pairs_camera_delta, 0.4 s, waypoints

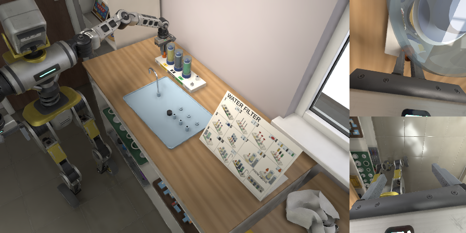R -610 112 993, 0 67 74, -67 55 -50, 110. L -74 -435 1797, 0 67 74, -78 47 -42, 15. Base. Camera 1111, 0 -67 -74

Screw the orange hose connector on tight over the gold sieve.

R: position x=+0 y=+0 z=+0 | L: position x=+1 y=+0 z=+1 rotation rx=+0.0 ry=+12.4 rz=+13.7 grip=-7 | base forward=+0 left=+0 turn_left=+0.0
